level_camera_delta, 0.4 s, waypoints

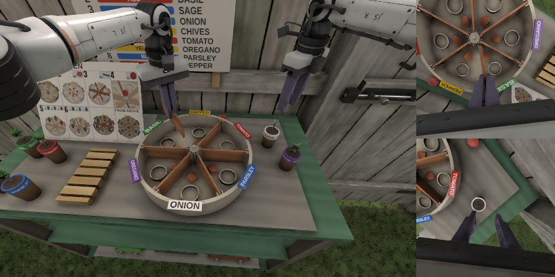R 261 324 468, 0 100 0, 82 0 57, 49. L -120 346 449, 0 100 0, -84 0 -54, 5. Base. Head -5 46. Camera 523, 0 72 69, 100 0 0

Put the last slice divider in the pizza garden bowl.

R500500500 L530527506500511499495
